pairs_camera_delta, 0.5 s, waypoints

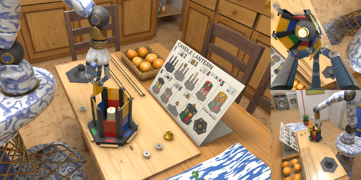R -146 -29 913, -9 85 51, -84 -34 41, 0, tips 0 -10 145, 5 4 145, -5 4 145. Base. Camera 763, 3 -79 -61

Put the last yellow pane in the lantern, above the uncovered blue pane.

position x=-5 y=+31 z=+16 rotation rx=+6.5 ry=+3.1 rz=-2.1 grip=+26 thumb thumb_x=+0 thumb_y=+20 thumb_z=-12 index index_x=-24 index_y=-15 index_z=-20 middle middle_x=+24 middle_y=-15 middle_z=-20 | base forward=+0 left=+0 turn_left=+0.0
